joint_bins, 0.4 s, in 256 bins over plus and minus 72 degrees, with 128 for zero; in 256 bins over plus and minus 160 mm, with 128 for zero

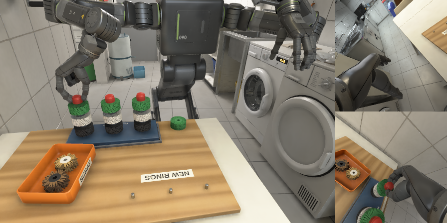R joints 114 68 -113 106 66 -106 128, 436 -462 168, 1 0 -100, -7 -100 0, 20, tips 14 29 124, 23 64 125, 6 64 125, -10 42 56, -22 42 51. L joints 83 46 -56 119 60 -100 60, 481 184 259, 0 0 -100, -100 0 0, 96, tips 15 12 123, 21 -106 124, 4 -106 125, -13 -107 122, -28 -104 102. Torso joints 243. Base. Camera 1007 -305 421, -85 18 -49, 20 98 1

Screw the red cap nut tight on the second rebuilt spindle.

124 122 131 117 139 120 147 15 129 129 127 128 128 127 128 128 128 128 128 128 128 128 128 128 128 128 128 128 128 128 255 128 128 128 128 128 128 128 128 128 128 128 128 128 128 128 128 128 128 128
